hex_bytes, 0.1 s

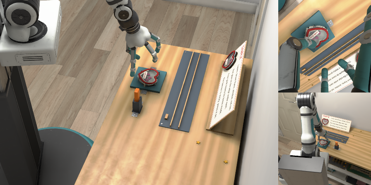R 27 1137 1359, 36 93 4, 90 -34 -26, 71, tips 0 -43 146, 113 -37 129, 25 35 145, -26 36 146, -109 -35 133. Base. Camera 1273, 0 70 71, 100 1 0

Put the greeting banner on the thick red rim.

81785D7A773084C80E891800800800800800800800800800800800800800800800800800800
